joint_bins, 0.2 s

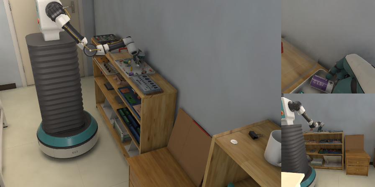R joints 32 18 70 58 -67 -23, 604 -237 894, 4 46 -89, 93 31 20, 19, tips 15 24 124, 15 71 126, 6 43 75, -10 40 66, -22 39 60. Torso joints 405. Base. Camera -223 -2069 1723, 37 78 -50, 91 -42 3

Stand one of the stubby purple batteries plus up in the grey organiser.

128 128 128 128 128 128 37 128 133 128 128 124 128 128 128 128 128 128 128 128 128 128 128 128 128 128
